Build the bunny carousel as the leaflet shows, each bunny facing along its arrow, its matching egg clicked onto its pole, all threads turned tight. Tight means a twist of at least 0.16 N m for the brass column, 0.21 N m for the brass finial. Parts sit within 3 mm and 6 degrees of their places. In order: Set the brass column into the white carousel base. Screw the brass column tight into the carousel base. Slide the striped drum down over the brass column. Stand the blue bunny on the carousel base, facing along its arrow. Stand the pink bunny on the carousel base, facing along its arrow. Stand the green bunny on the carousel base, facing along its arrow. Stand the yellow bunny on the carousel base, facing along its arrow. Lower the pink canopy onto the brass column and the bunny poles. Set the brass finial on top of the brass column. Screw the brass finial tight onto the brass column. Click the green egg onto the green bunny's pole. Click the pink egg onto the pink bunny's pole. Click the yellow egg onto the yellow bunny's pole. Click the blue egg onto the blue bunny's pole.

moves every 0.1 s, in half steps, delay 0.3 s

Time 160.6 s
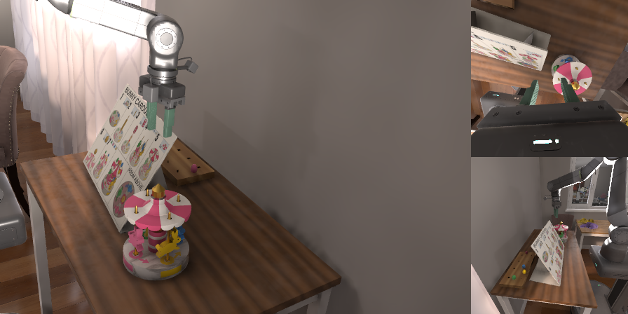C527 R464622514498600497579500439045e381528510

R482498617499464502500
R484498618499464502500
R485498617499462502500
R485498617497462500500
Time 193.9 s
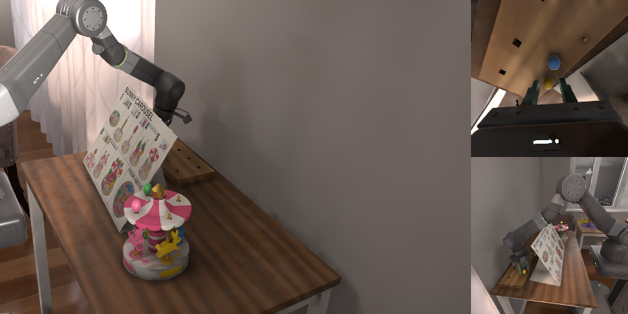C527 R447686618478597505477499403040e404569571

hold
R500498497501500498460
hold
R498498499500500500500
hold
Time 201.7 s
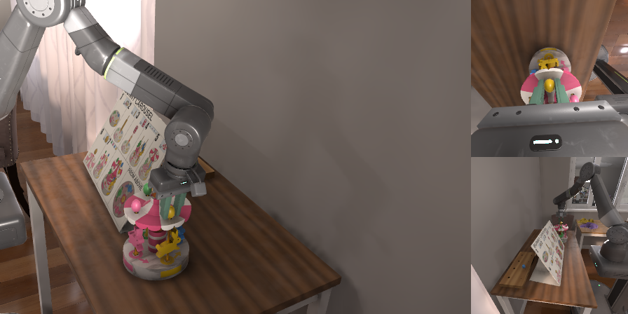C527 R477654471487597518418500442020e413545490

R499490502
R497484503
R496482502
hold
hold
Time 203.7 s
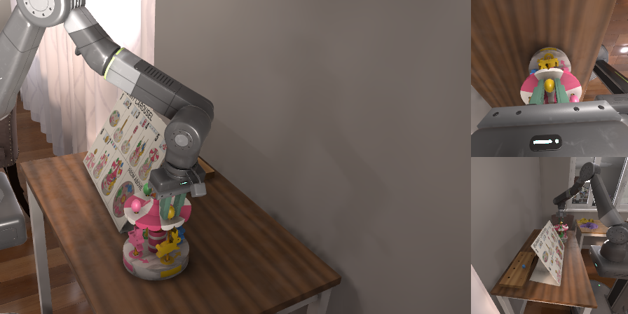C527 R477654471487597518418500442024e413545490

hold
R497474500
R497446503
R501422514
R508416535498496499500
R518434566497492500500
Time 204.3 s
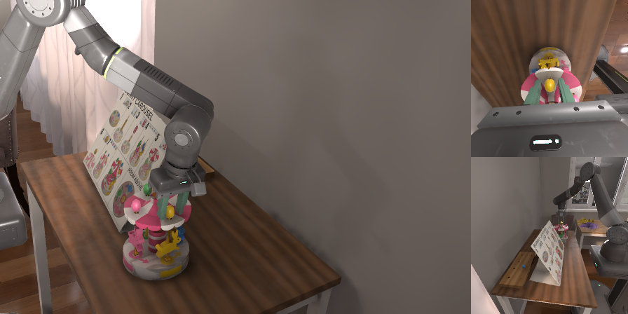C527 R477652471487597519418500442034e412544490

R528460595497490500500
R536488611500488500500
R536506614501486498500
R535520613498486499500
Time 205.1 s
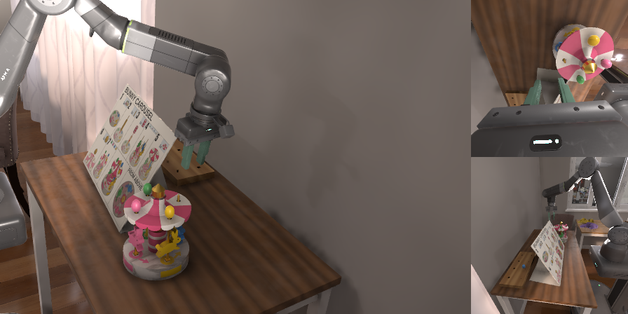C527 R488637503486598515426499432034e411543506

R518528615500488497500
R504530616500486497500
R492530615501486498500
R478528613501486498500
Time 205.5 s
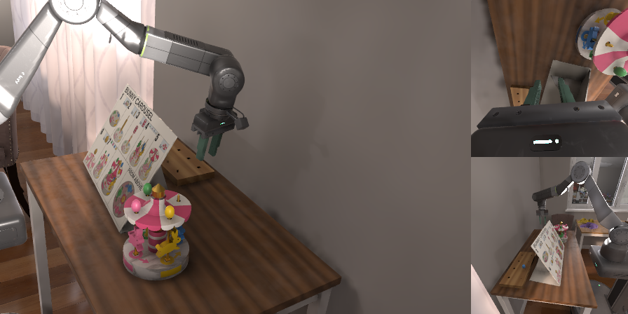C527 R495643527486598512433499426034e417549517

R467528610500486497500
R453528606498486499500
R445528602498488499500
R438526599500488497500
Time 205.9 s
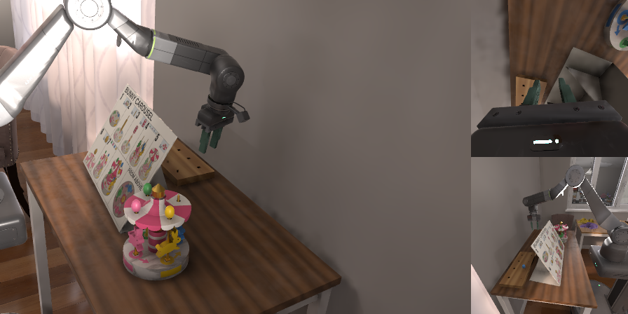C527 R494650552485598511441500419037e419554530

R433526598500488497500
R432526597501488498500
R433528595501488498503
R434532594498488499500
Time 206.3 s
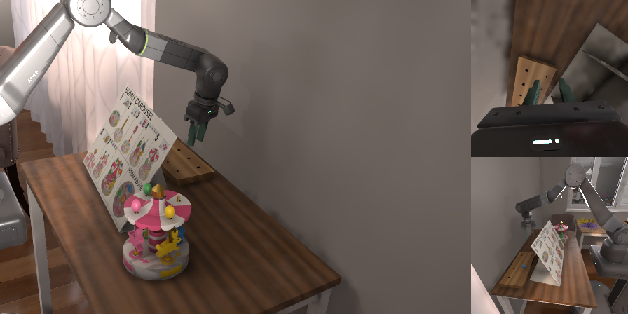C527 R483656575486599508449499414037e413555542

R436536592498488499500
R442544584501488498500
R450548571501490498500
R465550546500494500500
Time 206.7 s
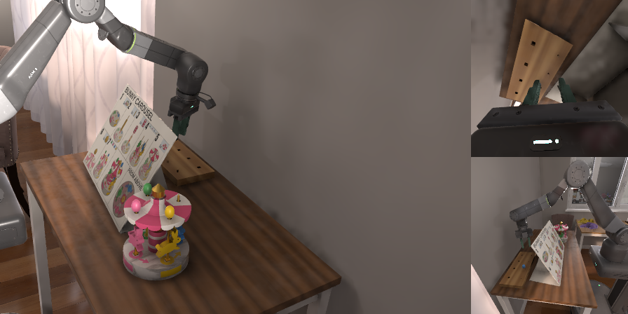C527 R468663596487599506457499410037e407556554

R483548525
R494536508
R497522500
R498508499501498498500
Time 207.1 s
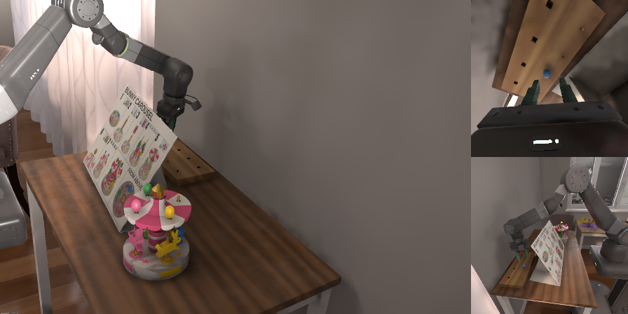C527 R458673611487599504464499407040e404562564

hold
hold
hold
hold
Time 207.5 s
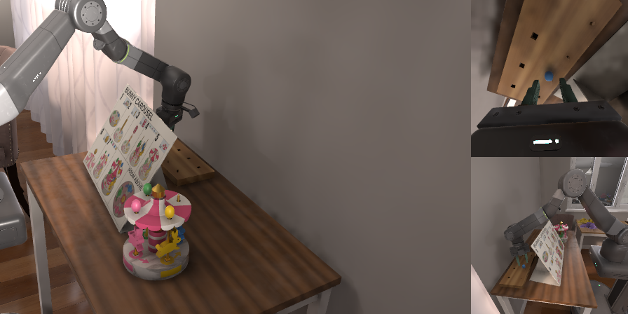C527 R457679613487599505464500407040e404565566

hold
R501498496
hold
R501498496
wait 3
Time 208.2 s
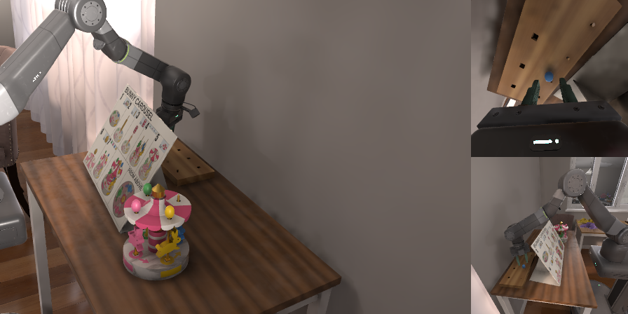C527 R457679613487599505465500406040e405565566

R498514499
R497530500
R497536500
R498532499
R500522497
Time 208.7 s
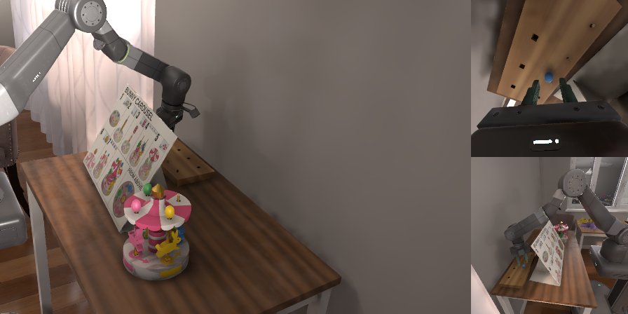C527 R457680612487599505465500406040e405565566

R500512497
R498504499
hold
hold
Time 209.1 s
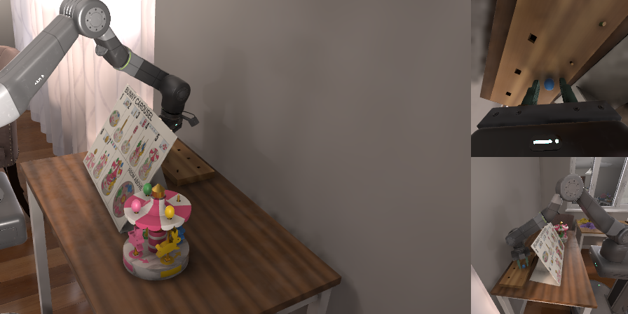C527 R457687613487599505465500406040e407569569

hold
R500500497502500501460
hold
hold
hold
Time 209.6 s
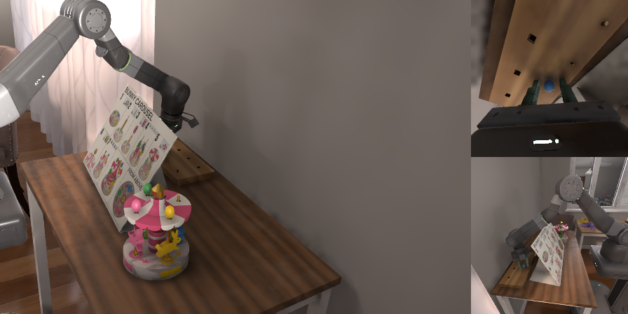C527 R457688613487599505465500406040e407569569

hold
hold
hold
hold
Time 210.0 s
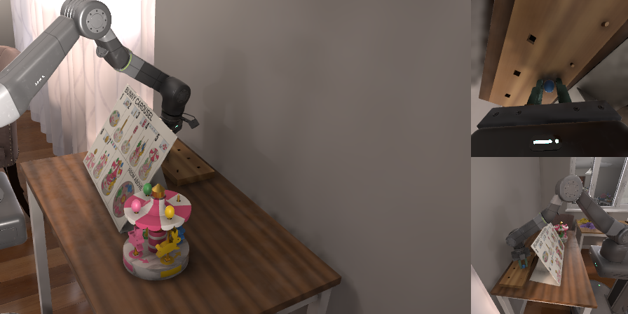C527 R457688613487599505465500406021e407570569

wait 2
R501472496500506500500
R507446488500514500500
R525432469500540500500
R544434448499570502500
R557442436499590502500
R562452429500598500500
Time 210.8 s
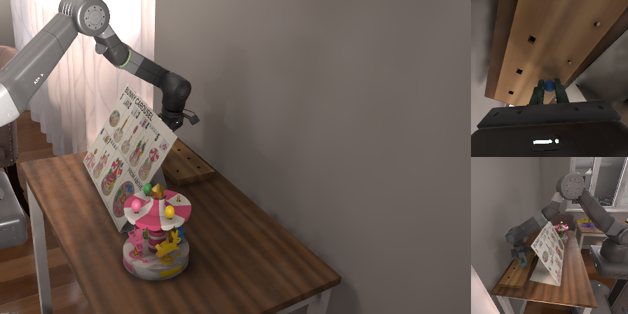C527 R458683612487599506460500408020e406566566

R565460426498602499500
R565464424498602499500
R565466426500602500500
R563468425500602500500
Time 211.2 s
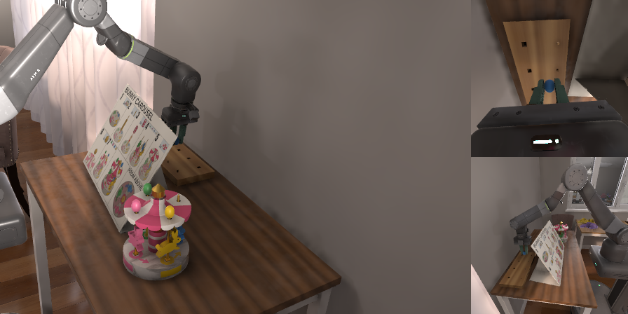C527 R470670599492599512414500448020e408558555

R565468424500602500500
R562466424498602499500
R556466422498602499500
R547466420500602500500
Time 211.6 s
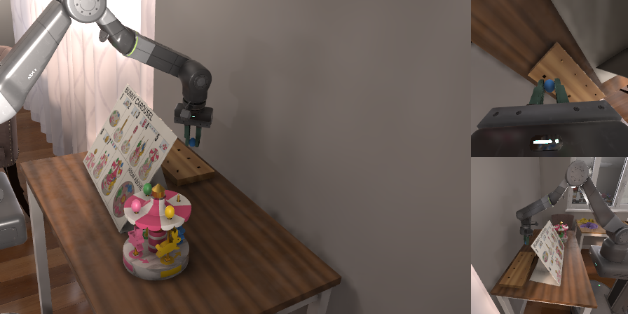C527 R484663583502599514403499522020e410554545

R537466417500602500500
R525466415500604500500
R511466414498604499500
R501466410497602500500
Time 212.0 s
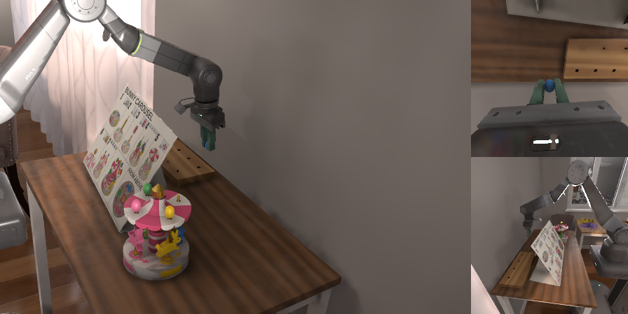C527 R496656566511599508445499584020e413552538

R488466410500602500500
R477468407500602500500
R470466406500602500500
R466466405499604502500
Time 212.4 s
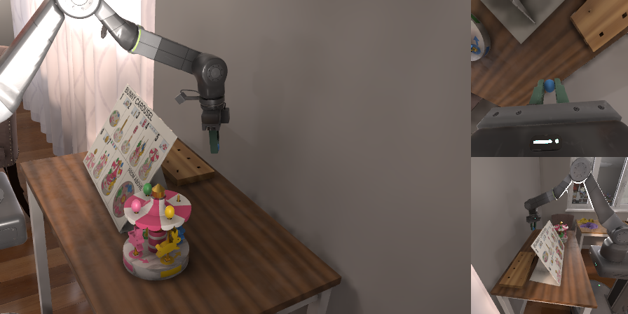C527 R500649547514599497519500598020e412548531

R463466406499604502500
R462466407498602499500
R462468407498602499500
R463472409499602502500
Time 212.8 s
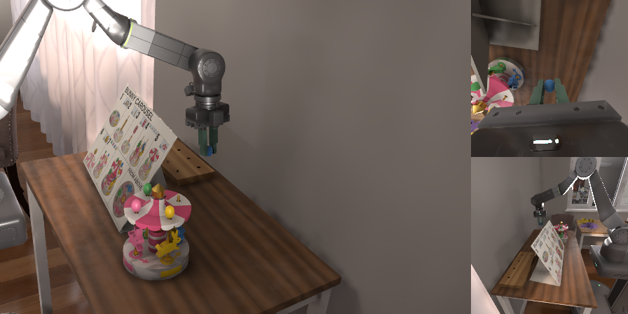C527 R494642527508599489582500558020e408543522

R464480411499602502500
R464494414499600502500
R468520428500584500500
R477542446498562499500
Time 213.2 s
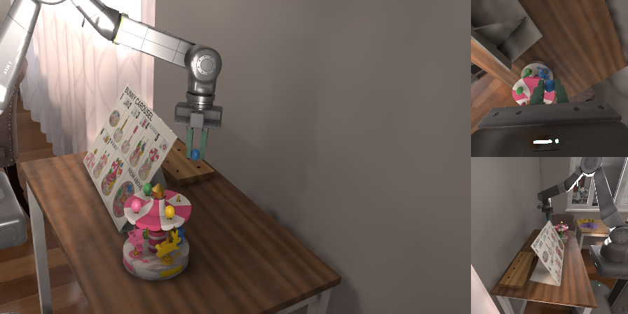C527 R487636507498599486599500485020e404539514

R484546472497534500500
R492540491500512500500
R497530500
R499518502
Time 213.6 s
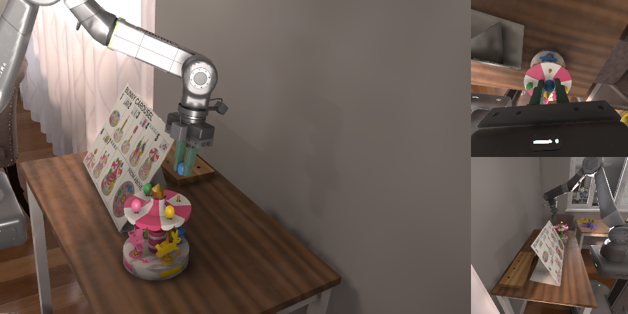C527 R481639491490599490571500430020e405539507

R499508502
hold
hold
hold
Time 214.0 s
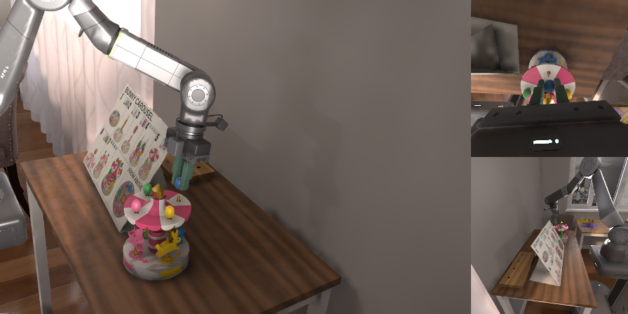C527 R480646490489599491567501426020e408541506

hold
R496498502
R495498503
hold
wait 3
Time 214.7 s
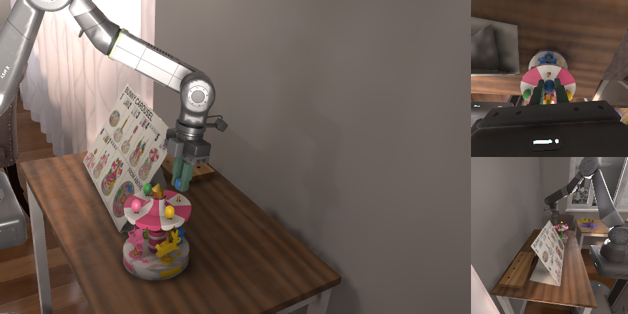C527 R480647490489599491568500426020e408541506

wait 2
R496500502
R497502503
R497508503
R499512502
R497514500
R497516500
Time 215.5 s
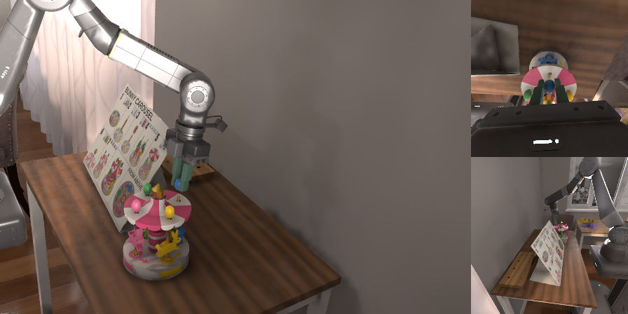C527 R480647491489599491568500426020e408541506

R497516500
R497516500
R497514500
R497510500
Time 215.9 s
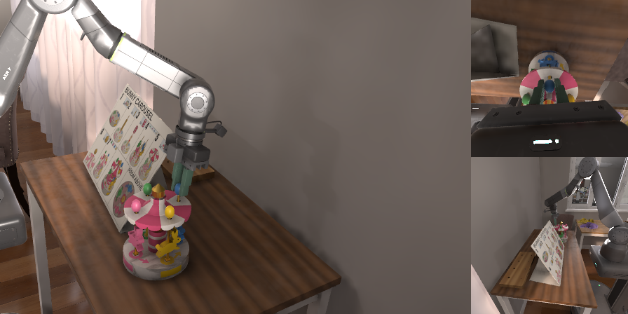C527 R480651491489599491568500426020e410542507

R497504500
hold
hold
R497504500
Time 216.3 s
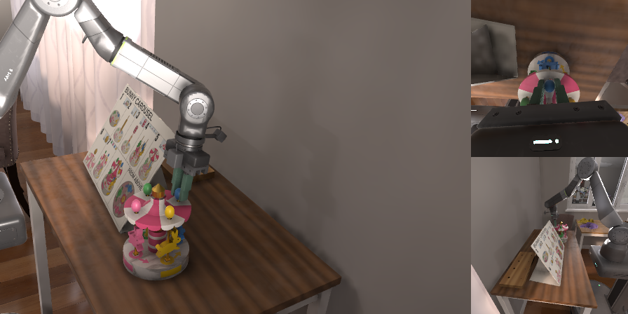C527 R480654491489599491568500426020e411543507

R498508499
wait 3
R496498502
R496490502
R497484500
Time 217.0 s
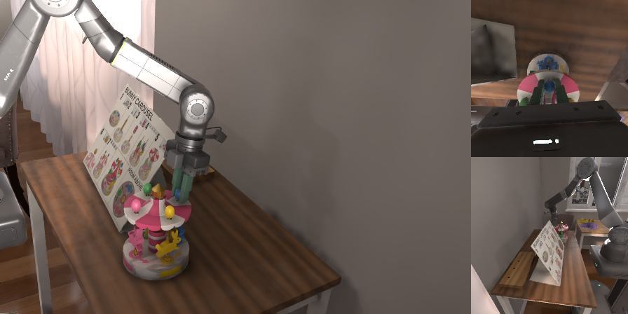C527 R480654490489599490568500426020e412543507

R497482500
hold
hold
hold
R497504500
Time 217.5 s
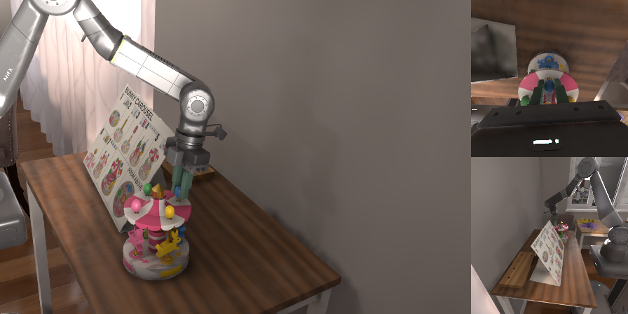C527 R480652490489599491568500426020e410543507

R497510500
R497510500
R497506500
hold
